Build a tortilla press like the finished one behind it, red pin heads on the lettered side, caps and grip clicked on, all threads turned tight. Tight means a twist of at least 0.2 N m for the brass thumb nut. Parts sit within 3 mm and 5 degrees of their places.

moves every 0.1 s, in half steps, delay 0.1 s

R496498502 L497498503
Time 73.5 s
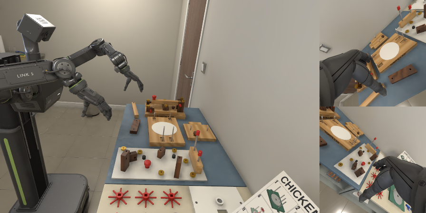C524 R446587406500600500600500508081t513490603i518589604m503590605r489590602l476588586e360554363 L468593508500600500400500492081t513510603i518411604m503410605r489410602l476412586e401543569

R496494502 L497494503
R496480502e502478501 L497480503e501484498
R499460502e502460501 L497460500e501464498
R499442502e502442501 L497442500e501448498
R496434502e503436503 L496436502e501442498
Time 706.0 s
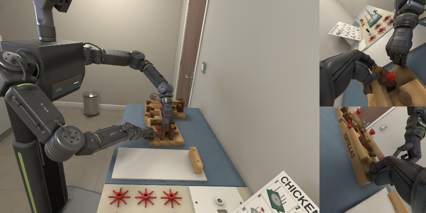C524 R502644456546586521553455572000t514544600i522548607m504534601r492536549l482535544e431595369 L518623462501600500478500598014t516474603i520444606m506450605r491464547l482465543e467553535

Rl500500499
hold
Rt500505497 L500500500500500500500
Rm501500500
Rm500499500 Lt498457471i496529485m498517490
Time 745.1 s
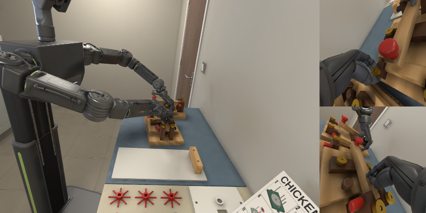C524 R520626478516596524556471578000t514539599i522542605m504531600r492535551l482534546e450573400 L526635530500600500411500545022t513479604i520444606m505444605r492466556l482467550e444556561

Lt500502500m500505500
Lt500491498i499507498m500504498
Lt503472489i498516494m499512493r500500498l500500498
Lt505461480i497522491m499519489
Lt504465483i497520492m499516491r500500497l501500498
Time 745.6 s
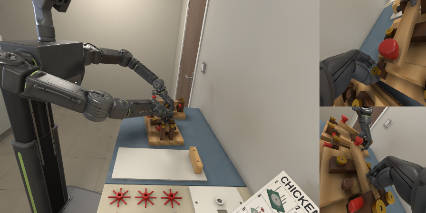C524 R520626478516596524556471578000t514539598i522542605m504531599r492535551l482534546e450573399 L526635530500600500411500545017t513477604i520446605m505448605r492466555l482467550e444556561

Lt504465483i494520492m500516492l501500498
Lt506462479i492520491m501518490r500500498
Lt507458474i494524488m503519489r500500498l500500498
Lt507455470i497528486m502521487r500500498l500500498
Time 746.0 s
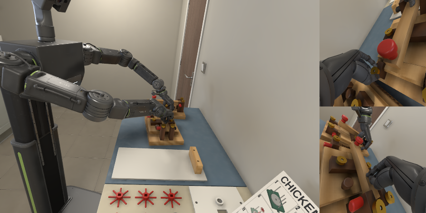C524 R520626478516596524556471578000t514539598i523543606m504531600r492535551l482534546e450573400 L526635530500600500411500545014t513476604i519447605m501450604r492467552l483467547e444556561

Lr500500498
Lr500500498l500500498
Lt501474489i497515494m500512494r500500499l500500499
Lt499500500i499500500m499500500r500500501l500500501
Lt500501500i499499500m500499500
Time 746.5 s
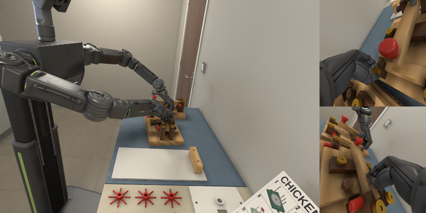C524 R520626478516596524556471578000t514539598i522542605m504531599r492535551l482534546e450573400 L526635530500600500411500545015t515476604i522447605m504450604r492467549l482467544e444556561

Lt500501500i499498500m500498500
Lt500501500i499498500m500498500
Lt500501500i500498500m500498500
Lt499507499i500492499m501491500r500500502l500500501
Lt498507500i500494500m501489500r500499503
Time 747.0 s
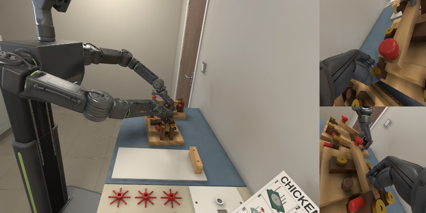C524 R520626478516596524556471578000t514539598i522542605m504531600r492535551l482534546e450573399 L526635530500600500411500545022t515479604i521443606m504447605r492467551l482467546e444556561

Lt498504500i499496500m501492500l500500501
Lm501498500r500500503l500500501
Li499499500m501499501l500500501
Li500499500l500500501
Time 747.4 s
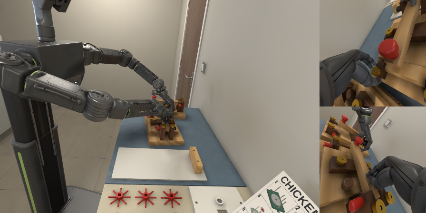C524 R520626478516596524556471578000t514539598i522542606m504531600r492535551l482534546e450573399 L526635530500600500411500545035t513485604i520437606m505437605r492466555l482467547e444556561

L501502498m500499500l501500501
Ll501500502
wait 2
L500500500t500498500i500504500m500502500l500500501
Lt500495500i500506500m500505500
Li500506500
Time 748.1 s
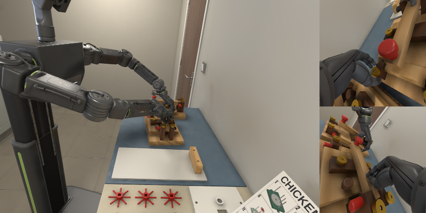C524 R520626478516596524556471578000t514539598i522542606m504531600r492535551l482534546e450573399 L526635530500600500411500545035t513484604i520437606m505437605r492467555l483467550e444556560

Lt500496500i500506500m500505500
Lt500497500i500506500m500505500
Lt500497500i500506499m500505500
Lt500496500m500505500
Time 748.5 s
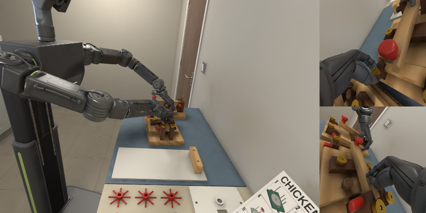C524 R520626478516596524556471578000t514539598i523542606m504531600r492535551l482534546e450573399 L526635530500600500411500545023t513480604i520445606m505443605r492467555l482467550e444556561

Lt500501500i500501499m500505500
Lt500491498i499506499m500504499
Lt503470488i497515494m499513493r500500498l500500498
Lt504462482i497520492m499517490
Lt504464483r500500497l501500498
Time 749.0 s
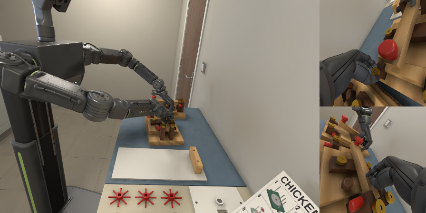C524 R520626478516596524556471578000t514539598i523543606m504531600r492535551l482534546e450573399 L526635529500600500411500545017t513477604i520448605m505447605r492467554l482467549e444556561

Lt504464482i495519492m500517491l501500498
Ri501501500 Lt505461478i492519491m500519490r500500498
Lt506458474i493523489m499521489r500500498l500500498
Lt508454469i496528486m500523487r500500498l500500498
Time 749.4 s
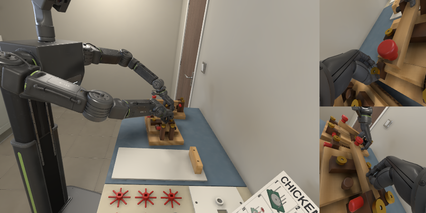C524 R520626478516596524556471578000t514539598i523543606m504531600r492535551l482534546e450573399 L526635529500600500411500545016t513476604i518448605m504448604r492467552l483467547e444556561

Lr500500498
R494530501i500501500 Lr500500498l500500498
L503502500500508500500
L503502500500524500500
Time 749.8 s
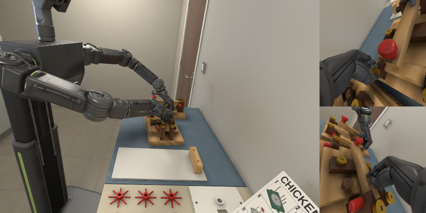C524 R520626478516596524556471578000t514538598i522542605m504531600r492535551l482534546e450573400 L526635530500600500411500545014t514475604i522449605m503448604r492467549l483467545e444556561

L503502500502538501500r499499499l500499499
L503502500500548500500
L501502498500550500500
L501502498500552500500t502460476i494525488m501518490r500499499l500499499
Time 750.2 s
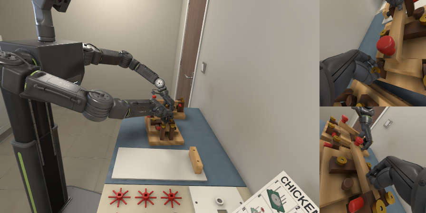C524 R520626478516596524556471578000t514538598i522542605m504531600r492535551l482534546e450573400 L526635530500600500422500562014t516475604i521448606m503449604r492466548l482466543e445558560

L501502498500552500500t499466482i495521490m501514492
Ri501502501 L501502498500552500500r500499499
L501502498500552500500t499464481i495523489m501515492r500499499l500499500
L501502498500552500500t501460476i494525487m501518490
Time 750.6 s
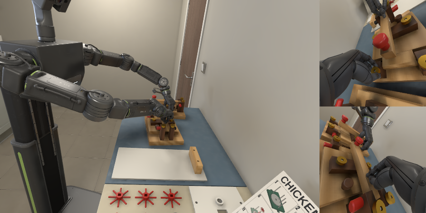C524 R520626478516596524556472578000t514538598i522542605m504531600r492535551l482534546e450573400 L526635530500600500443500582014t516476604i521448606m503449604r492465547l482465543e447562557

L501502498500546500500t502457472i495528485m502520488r500499500
L503502500500534500500t502456470i495529484m503520487
L501500498502526501500
Ri501501500 L501500498502520501500t500456470m501520488
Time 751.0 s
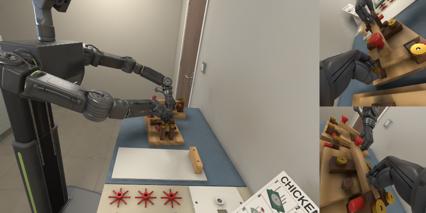C524 R520626478516596524556471578000t514538598i522542606m504531600r492535551l482534546e450573399 L526635530500600499464501593014t518475604i521448606m503450604r492464547l482465543e452565552

L498502499502518501500
L500500500500498500500
L500500500
hold
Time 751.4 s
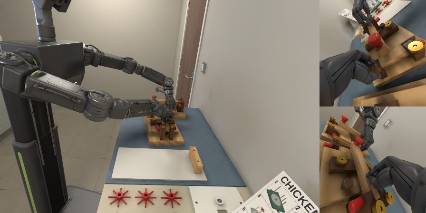C524 R520626478516596524556472578000t514538598i522541605m504531600r492535551l482534546e450573399 L526635530500600499469501595014t518475604i521448606m504450604r492464547l482465543e454566550

Lt499455470m500520488
hold
L500500500500502500500
L498500499502510501500
L500500497502520501500t498455470
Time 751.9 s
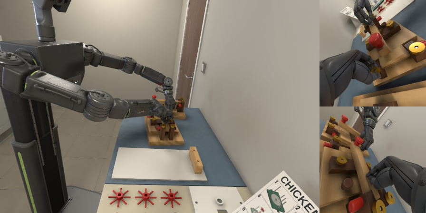C524 R520626478516596524556472578000t514538598i522542605m504531600r492535551l482534546e450573399 L526635530500600499467501594014t517475604i521448606m504450604r492464547l482465543e453565551

L498500496503528500500
L498500499503530500500
L498500499502522501500
hold
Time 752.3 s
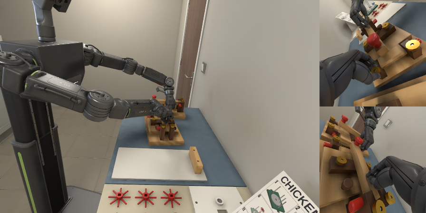C524 R520626478516596524556472578000t514538598i522541605m504531600r492535551l482534546e450573399 L526635530500600500478500598014t516476604i521448606m504449604r492464547l482465543e455566548

L498500499500506500500
hold
hold
hold
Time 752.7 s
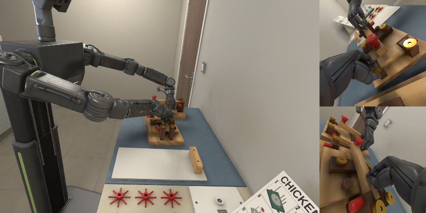C524 R520626478516596524556472578000t514538598i522542605m504531600r492535551l482534546e450573399 L526635530500600500483500599014t516475604i521448606m504449604r492464547l482465543e456567546

Rt495495501 L500500500500500500500
hold
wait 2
L500500500500500500500
Ri501502501
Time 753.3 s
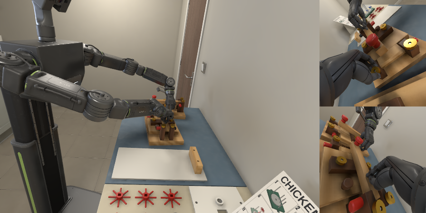C524 R520626478516596524556472578000t514538598i522542605m504531600r492535551l482534546e450573399 L526635530500600500482500598014t516475604i521448606m504449604r492464547l482465543e456567546

hold
hold
L501500498502504501500t500462480i495523489m501517490
L500500497t497486496i498508498m501506498
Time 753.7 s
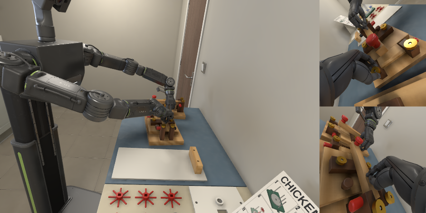C524 R520626478516596524556471578000t514538598i523543606m504531600r492535551l482534546e450573399 L526635530500600499482501598014t516475604i521448606m503449604r492464547l482465543e456567547

L500500497502506501500t500501500i500499500m501499500
Ri501500500 Lt500501500i501499500m502498500
Lt500501499i500498499m501498499
Lt499501500i500498500m500498500
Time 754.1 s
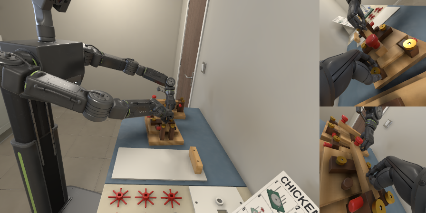C524 R520626478516596524556471578000t514538598i523543606m504531600r492535551l482534546e450573399 L526635529500600500484500599020t516479604i521446606m503447605r492464547l482465543e457567546

Lt499504499i500494500m500495500r500501501l500501501
Ri499500500 Lt498508500i500490500m501489500r500501504l500500502
Lt497506500i499492500m501491500r500501503l500501503
Lt498503501i499496500r500501506l501503503
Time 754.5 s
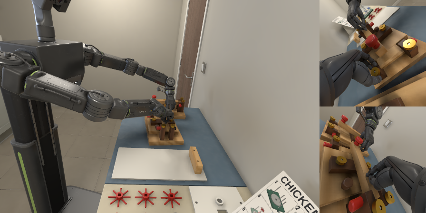C524 R520626478516596524556471578000t514538598i523543606m504531600r492535551l482534546e450573399 L526635529500600500484500599033t515484604i521438606m504439605r492465550l482465544e457567546

Lm501499501r500501504l501502504
Ri500499500 Lt499499500r500500504
Lr500500502l500500502
L502498501
L502478501l500500501
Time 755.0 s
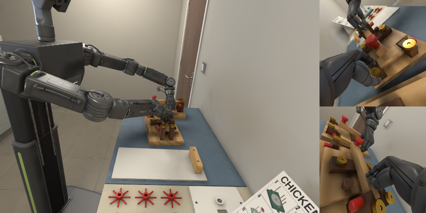C524 R520626478516596524556471578000t514538598i522543606m504531600r492535551l482534546e450573399 L526635529500600500484500599036t513485604i520436606m505436606r492466555l482467549e457567546

Ri500499500 L502450501500498500500l500500501
L504414498500492500500
L505392497500482500500
L511408493500462500500
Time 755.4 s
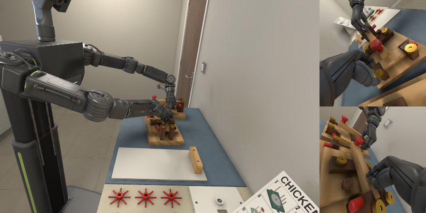C524 R520626478516596524556471578000t514538598i522542606m504531600r492535551l482534546e450573399 L526628529500600501483499599036t513485604i520436606m505436606r492466555l482467550e455564549

L514438489500442500500
L520468485500428500500e461470538
L522478482498422499500
L522482482498422499500
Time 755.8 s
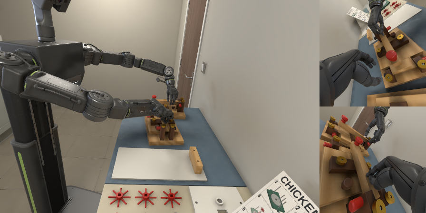C524 R520626478516596524556471578000t514538598i522542606m504531600r492535551l482534546e450573399 L528615528500600501457499590036t513485604i520436606m505436606r492466555l482467550e449557556

Ri499498500 L522482482498422499500
L521484484498422499500
L521484484498420499500
L510488485498420499500
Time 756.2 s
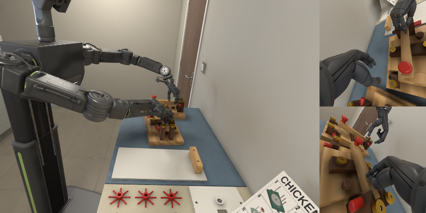C524 R520626478516596524556471578000t514538598i522543606m504531600r492535551l482534546e450573399 L531612525500600502422499563036t513485604i520436606m505436606r492466555l482467550e446553560

L495492488498420499500
Ri499498499 L468500495498420499500
L446508500498418499500
Ri499497499 L428514503498418499500
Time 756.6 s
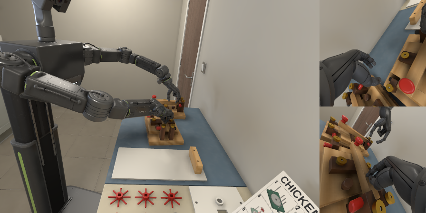C524 R520626478516596524556471578000t514538598i522543606m504531600r492535551l482534546e450573399 L531611523499600501403499523036t513485604i520436606m505436606r492466555l482467550e444551561

L421516505498418499500
L418518505500420500500
L417518504500420500500e485500509
Ri498497499 L415520506500420500500e496500502
